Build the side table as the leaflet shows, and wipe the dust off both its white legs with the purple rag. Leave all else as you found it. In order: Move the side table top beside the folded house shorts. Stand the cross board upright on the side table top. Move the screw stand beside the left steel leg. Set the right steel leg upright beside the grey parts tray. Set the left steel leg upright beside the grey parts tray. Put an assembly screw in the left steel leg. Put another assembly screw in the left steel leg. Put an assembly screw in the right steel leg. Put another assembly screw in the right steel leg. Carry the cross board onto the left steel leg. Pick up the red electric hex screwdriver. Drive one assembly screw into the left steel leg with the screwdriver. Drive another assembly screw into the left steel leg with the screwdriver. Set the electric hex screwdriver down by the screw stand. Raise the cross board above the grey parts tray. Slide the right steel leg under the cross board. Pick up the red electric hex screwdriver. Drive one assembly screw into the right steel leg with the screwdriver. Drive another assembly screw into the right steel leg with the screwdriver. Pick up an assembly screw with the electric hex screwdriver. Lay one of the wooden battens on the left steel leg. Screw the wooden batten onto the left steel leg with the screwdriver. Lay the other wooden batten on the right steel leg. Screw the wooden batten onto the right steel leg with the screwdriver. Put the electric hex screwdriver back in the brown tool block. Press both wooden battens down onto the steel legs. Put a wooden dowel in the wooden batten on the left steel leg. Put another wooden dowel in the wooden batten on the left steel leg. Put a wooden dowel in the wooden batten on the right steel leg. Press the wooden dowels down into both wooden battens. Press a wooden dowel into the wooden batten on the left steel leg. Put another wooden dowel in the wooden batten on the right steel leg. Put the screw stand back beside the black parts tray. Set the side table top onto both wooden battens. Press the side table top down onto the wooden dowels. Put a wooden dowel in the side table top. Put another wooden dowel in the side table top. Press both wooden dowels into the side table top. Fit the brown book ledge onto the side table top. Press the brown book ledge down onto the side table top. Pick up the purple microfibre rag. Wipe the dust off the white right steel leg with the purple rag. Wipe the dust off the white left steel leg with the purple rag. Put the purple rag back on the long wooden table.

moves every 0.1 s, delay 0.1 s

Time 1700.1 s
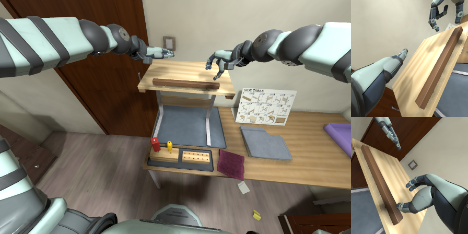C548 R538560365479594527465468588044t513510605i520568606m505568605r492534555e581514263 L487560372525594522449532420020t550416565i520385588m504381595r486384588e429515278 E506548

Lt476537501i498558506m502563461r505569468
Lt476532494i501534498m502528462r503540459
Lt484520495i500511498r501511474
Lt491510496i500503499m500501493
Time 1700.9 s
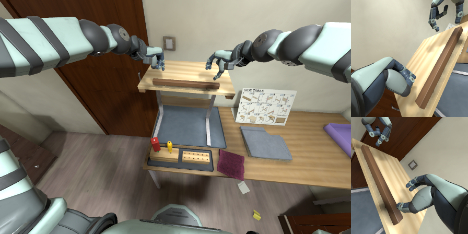C548 R538560365479594527465468588045t515512605i520570606m505569605r492533556e581514263 L487560372525594522449532420000t518463568i514459605m505464562r491466556e429515278 E506548

Rt540551473i502540484m499549489r496541544
Rt516558463i501534480m499543483r494579526
Rt490548467m499524486r495577500
Rt485528480i500508492m499509492
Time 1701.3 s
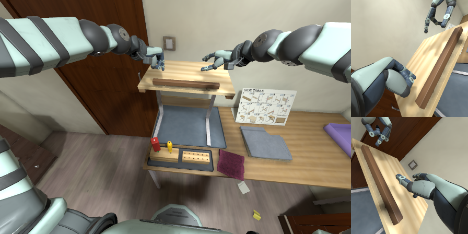C548 R538560365479594526465468588035t562569574i522615588m504620595r487590601e581514263 L487560372525594522449532420000t518463567i514459605m505464562r491466556e429515278 E506548

Rt494508494i499500500m500502498
Rt498495504i494481515m499482511r500496503
Rt495482511i491454524m499443513r502464514
Rt486471510i494434518m501420486r505427499
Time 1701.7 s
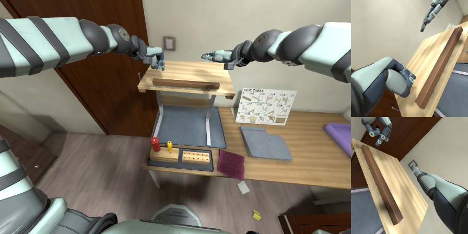C548 R538560365479594527465468588015t549583566i518608594m503613599r486613590e581514263 L487560372525594522449532420000t518463567i514459605m505464562r491466556e429515278 E506548

Rt476463502i498445507m502436463r506428467
Rt477468495m503470464r504456459
Rt483480495i500488498m501493482
Rt491489497i500496499m500498494
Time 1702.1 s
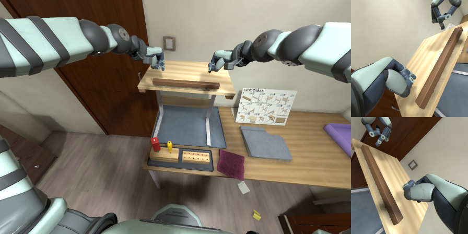C548 R538560365479594527465468588000t525544570i514545606m505537568r492534564e581514263 L487560372525594522449532420000t518463567i514459605m505464562r491466556e429515278 E506548

Rt497497499i500497499m500500496r500499495
R500504499t498498499m500500497r500500496 L500504498
R500512499i500497499r500501496 L500512498
R500518499m500500499 L500518499
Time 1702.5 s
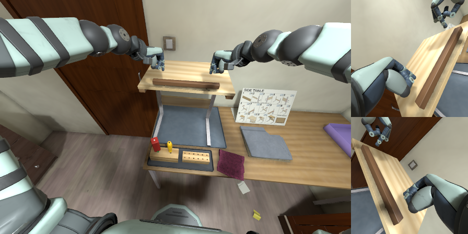C548 R538561365479594527465467588000t519538568i514542605m505536563r492533557e581515263 L487561372525594522449532420000t518463567i514459605m505464562r491466556e429516278 E506548

R500520499 L500520499
R500516499 L500515499
R500507498 L500506499
hold
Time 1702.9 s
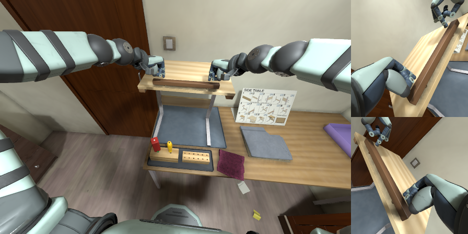C548 R538569365479594526465468588000t518537568i514540605m505536563r492534555e582516264 L487569372525594522449532420000t518463567i514459605m505464562r491466556e428517280 E506548

hold
hold
hold
hold
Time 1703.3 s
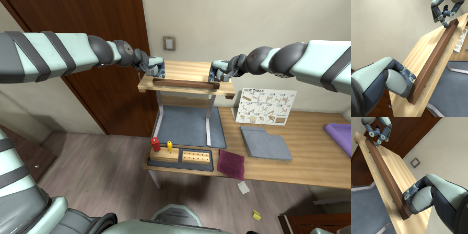C548 R538568365479594527465467588000t518537568i514540605m505536563r492534555e582516265 L487568372525594522449532420000t518463567i514459605m505464562r491466556e428517280 E506548

hold
hold
hold
R499500498 L499500497
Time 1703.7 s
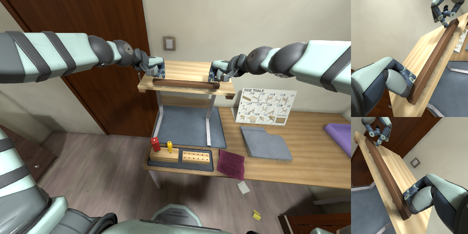C548 R538569365479594526465468588000t518537568i514540605m505536563r492534555e582516265 L487569372525594522449532420000t518463567i514459605m505464562r491466556e428517280 E506548

R499501498 L499501497
R498502498 L499502497
R498503498 L498503497
R498505498 L499505498
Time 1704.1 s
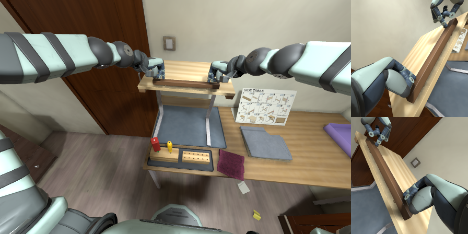C548 R538569365479594527465468588000t518537568i514540605m505536563r492534555e582516265 L487569372525594522449532420000t518463567i514459605m505464562r491466556e428517280 E506548

R499505499 L500505498
R500506499i500499500 L500506499
R500508499 L500507499
R500510500 L500509500
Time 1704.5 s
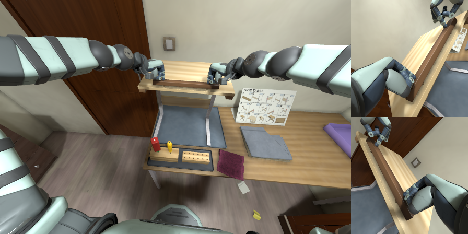C547 R537571365479594527465467588000t518537568i514540605m505536563r492534555e582517266 L487571372525594523449533420000t518463567i514459605m505464562r491466556e427517281 E506548

R500511501 L500511501
R500512501 L500512501i500502499
R500513501i500501500 L500513501i500501500
R500515501 L500515502
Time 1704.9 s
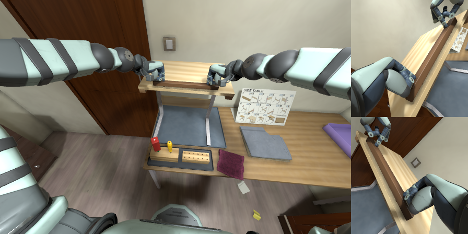C547 R537572366479594528465466587000t518537568i515540604m505536563r492534555e582517268 L487572373526594523449534421000t518463567i514459605m505464562r491466556e427518282 E506548

R500516502 L500516502
R500517502 L500518502i500501500
R500519502 L500519502
R500520503i500502501 L500520503
